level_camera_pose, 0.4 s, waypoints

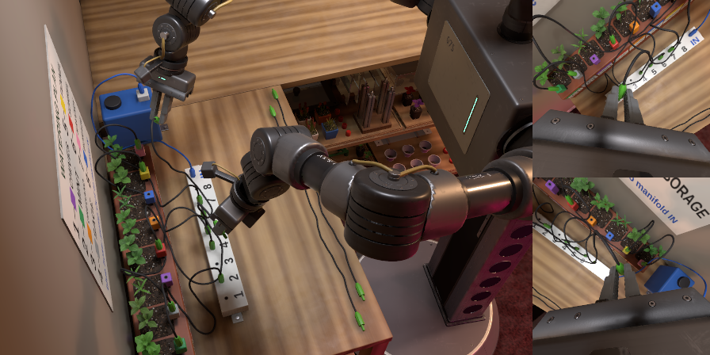R -246 906 869, -29 93 -24, -91 -19 37, 11. L -99 956 614, -43 90 7, 54 19 82, 11. Camera 1196, -1 79 61, 100 1 0
R438727467471593476409481537011 L475739403457590507554519582011

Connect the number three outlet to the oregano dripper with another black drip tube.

R434735438455574450420491559000 L470757408433572519535507594000
